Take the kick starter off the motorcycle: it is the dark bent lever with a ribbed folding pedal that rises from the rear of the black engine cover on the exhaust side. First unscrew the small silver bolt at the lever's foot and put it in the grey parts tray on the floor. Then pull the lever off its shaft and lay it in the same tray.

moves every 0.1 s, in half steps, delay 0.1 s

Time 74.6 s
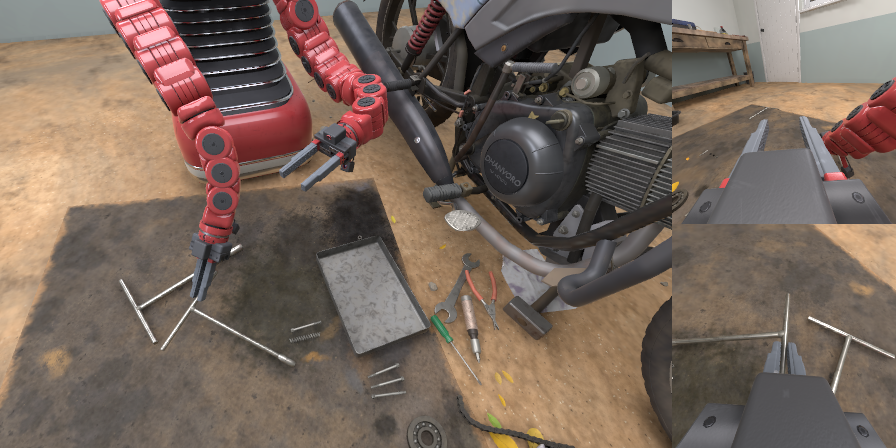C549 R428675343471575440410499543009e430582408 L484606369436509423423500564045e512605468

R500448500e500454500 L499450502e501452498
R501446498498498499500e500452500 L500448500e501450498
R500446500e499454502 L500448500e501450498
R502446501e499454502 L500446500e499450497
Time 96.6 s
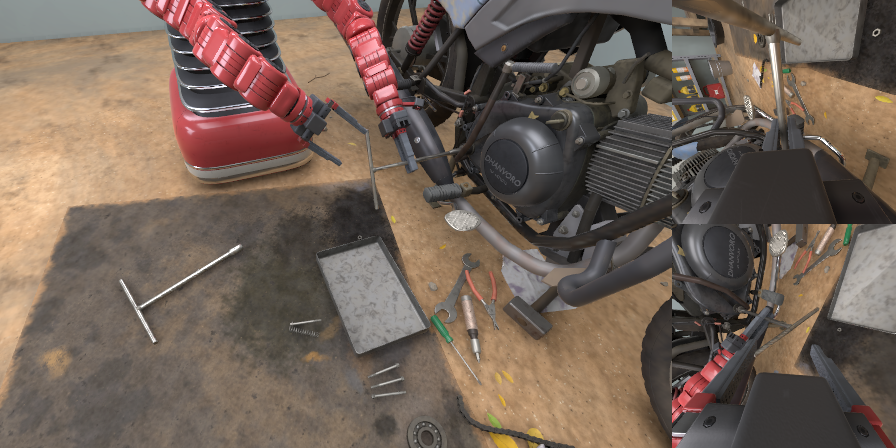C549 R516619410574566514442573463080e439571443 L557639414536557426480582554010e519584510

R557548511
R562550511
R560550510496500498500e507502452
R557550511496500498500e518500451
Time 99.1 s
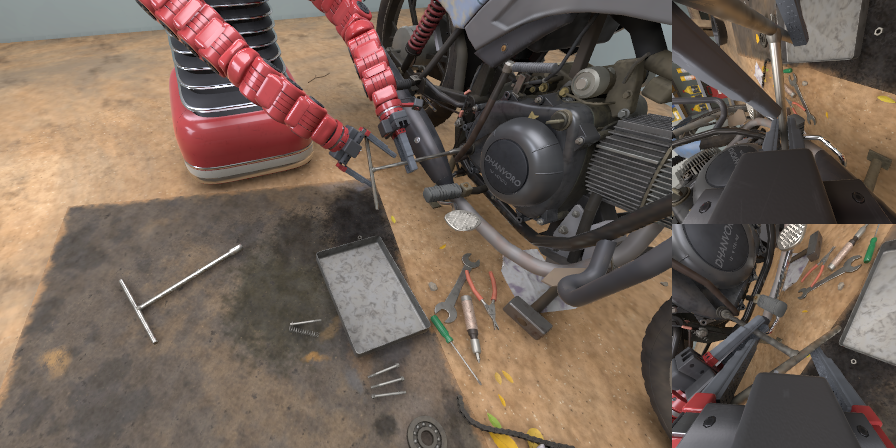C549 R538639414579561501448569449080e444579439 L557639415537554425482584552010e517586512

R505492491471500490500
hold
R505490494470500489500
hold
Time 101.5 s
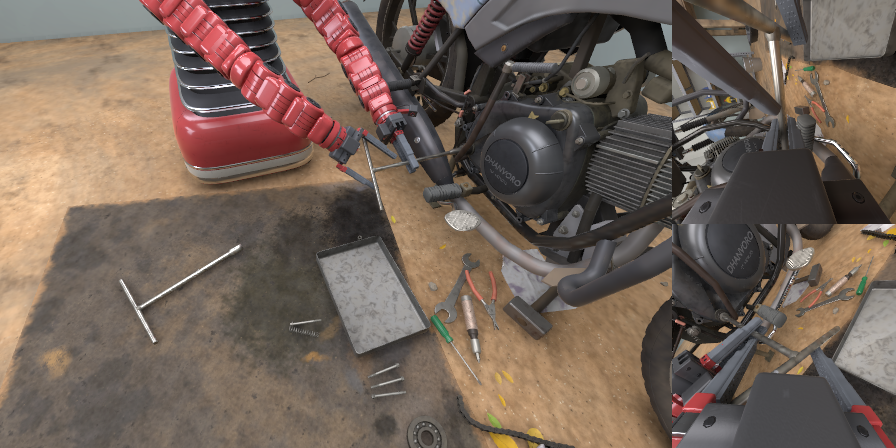C549 R539639412584553487452560436080e443585448 L557637414541532415489595531010e509597514

R506478496
hold
hold
R505478503471510478500 L504492505498500499500
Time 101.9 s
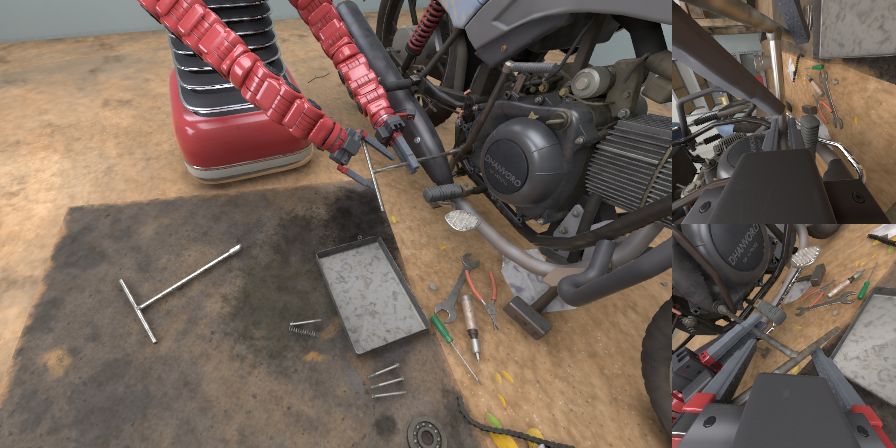C549 R539639411583555489455555430080e444582445 L558637413542527413490596525010e507600513

R504484506461508475500
R501488512462508478500 L503498511499500497500
R499496502500500500500e498496495 L499496502500500500500
R499480479491508486500 L501490494
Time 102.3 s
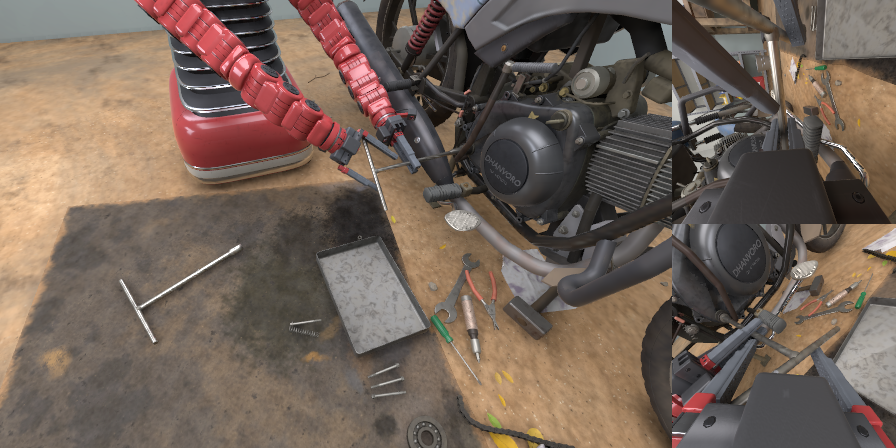C549 R540639412583555489455555430080e443579441 L558636413542526413490597524011e507600513

L507488490
L505484498
R508468488 L502486501
L499488502
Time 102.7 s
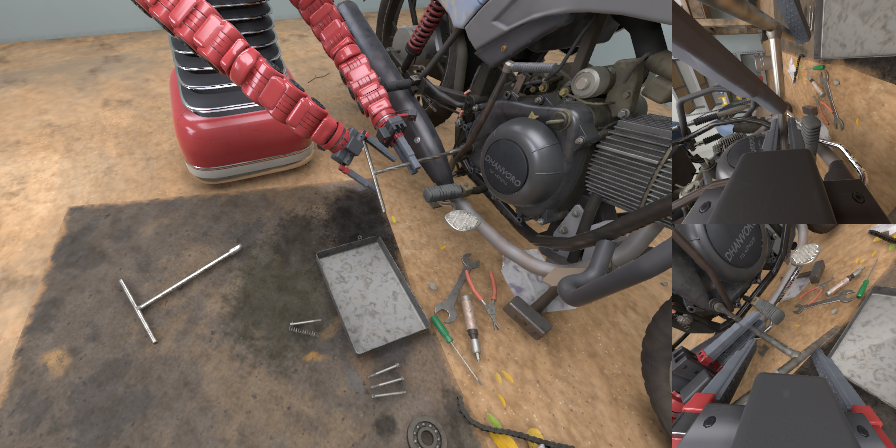C549 R539639410581558490453554430080e444577438 L558637412541527413490596525010e508599513

R505474496483506480500
R503476499478504482500 L497490505
R504478500475502483500
R506476501 L499490506
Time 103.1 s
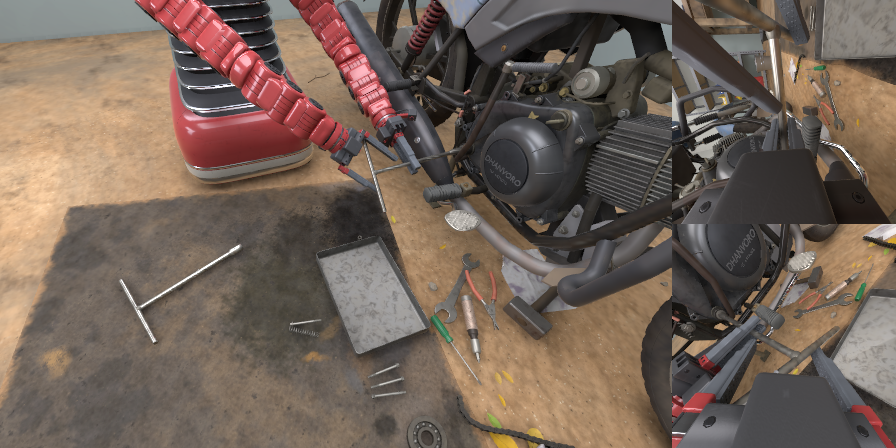C549 R539639410583555487453555431080e444580442 L558636412541526413489596524010e508599513

hold
R505474498
hold
hold
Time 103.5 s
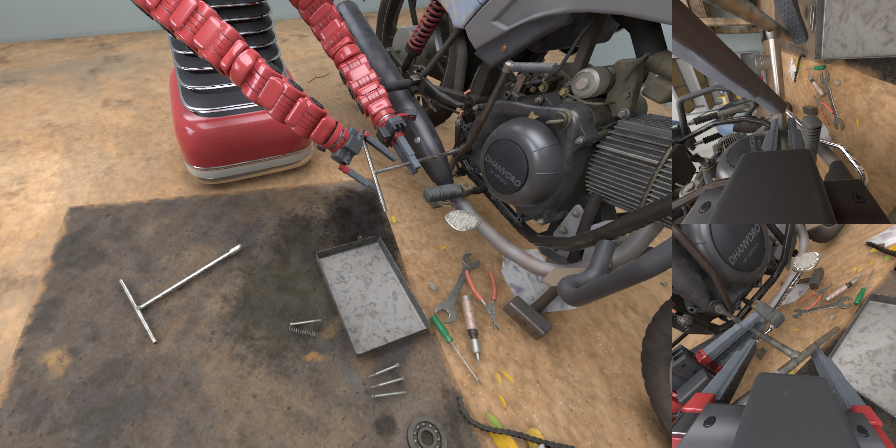C549 R539639410582556488454550427080e444577439 L558636412542527413489596524010e508599513

R504478500486510475500 L498494508
R504480502482512473500 L499494511
R504480502483512471500
R501482503483510476500 L495496509
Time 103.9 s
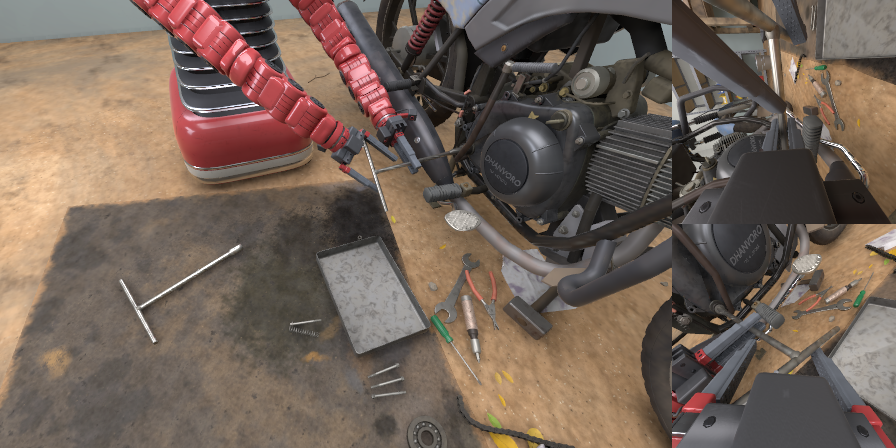C549 R540638410582555487455550426080e443577439 L558636412542526413489597524010e508599513

R511502497507504486500 L507502499500498500500
R595482591 L505504494
R521480506 L504494493
hold
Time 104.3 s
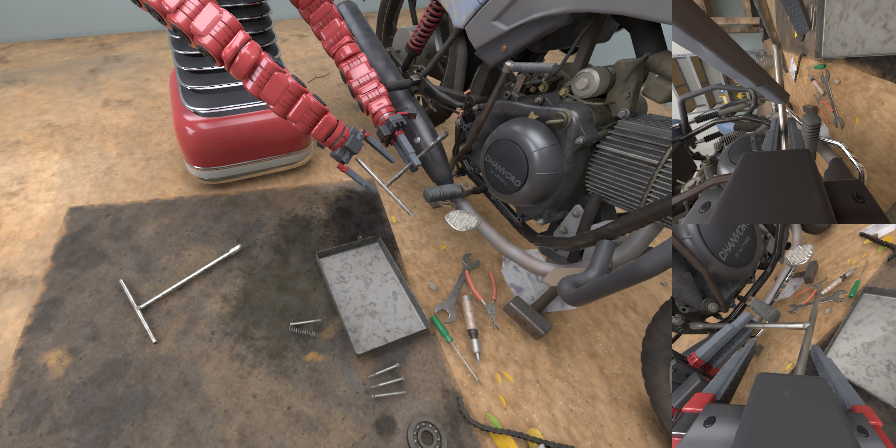C549 R539639410579560487451550429080e445571434 L559636414542526413489597524010e508599514

hold
hold
R497498501
R499498502
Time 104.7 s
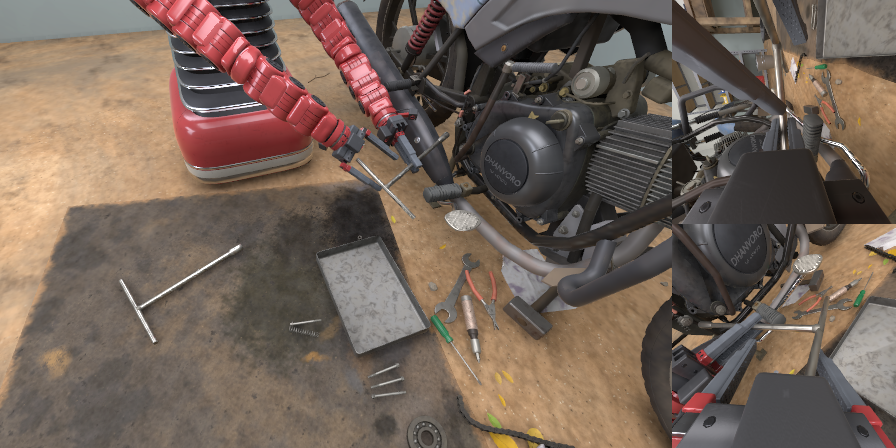C549 R540638411582556486454549426080e444576438 L559636413542526413489597523010e508599513

hold
hold
R497494496499504502500
R493494492500508504500
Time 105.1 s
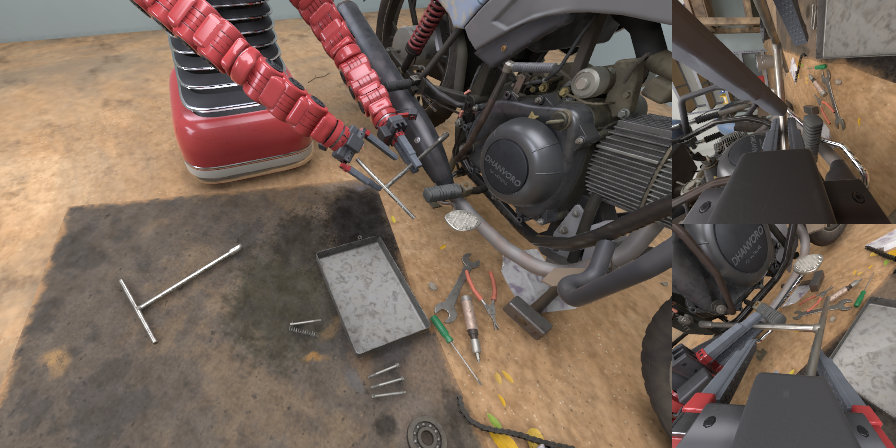C549 R540638411582555486454549426080e444576438 L559636413542526413489597523010e508599513

R487494486501514507500
R479496480503518513500 L498496499
R473498477503522515500
R473496475501524516470
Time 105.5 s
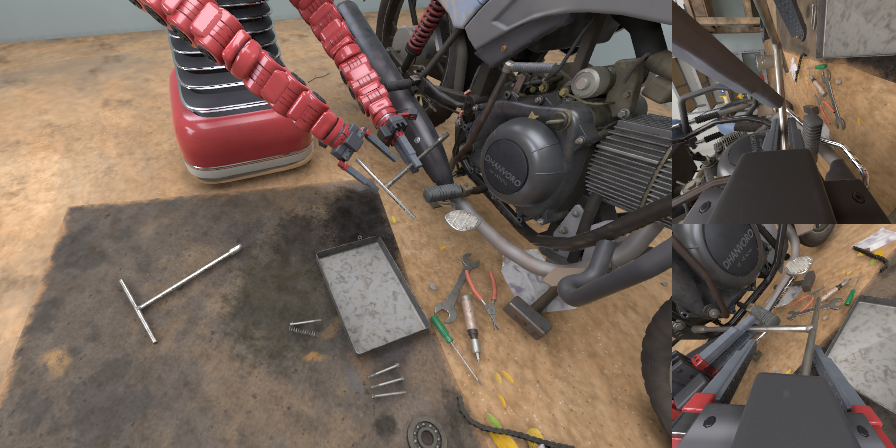C549 R538638409579559480447548430080e445569434 L559636413542526413489597523010e508599513

R473496473501524516500
R476494472502522514460
R482492477501518512467
R486494488501512507500
